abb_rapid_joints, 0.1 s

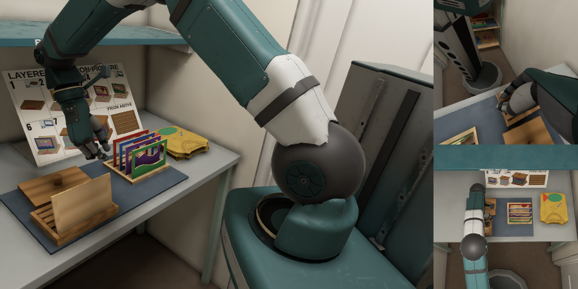R joints 50 47 80 79 -117, 337 -388 175, -49 -26 -84, 17 91 -38, 3, tips 15 33 124, 16 60 126, 6 43 74. Torso joints 686. Base. Camera 305 258 534, -33 -83 -44, -94 30 15
MoveAbsJ [50.0,47.2,80.4,79.0,-116.8], vmax, fine, tool0;
g_MoveTo 3.3;
Set_thumb [15.0,33.5,124.5];
Set_index [15.7,60.2,125.9];
Set_middle [6.3,43.4,74.3];
Set_torso [685.6];
Set_base [0.0,0.0,0.0];

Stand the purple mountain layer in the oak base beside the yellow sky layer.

MoveAbsJ [52.8,43.3,85.3,69.2,-104.8], vmax, fine, tool0;
g_MoveTo 4.0;
Set_thumb [15.1,32.4,124.6];
Set_index [15.6,60.1,125.9];
Set_middle [6.3,43.4,74.4];
Set_base [-0.1,0.0,0.0];
